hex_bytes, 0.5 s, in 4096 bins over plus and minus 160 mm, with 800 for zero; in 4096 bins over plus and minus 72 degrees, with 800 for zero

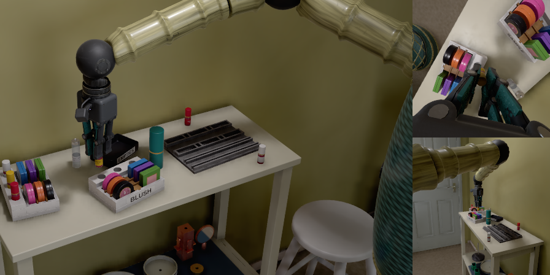R -207 827 1276, 0 100 0, -80 0 60, 14. Base. Camera 953, 3 52 85, 100 -6 0

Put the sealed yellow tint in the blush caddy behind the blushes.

67A74B8297F77FE3B4E7E800800800
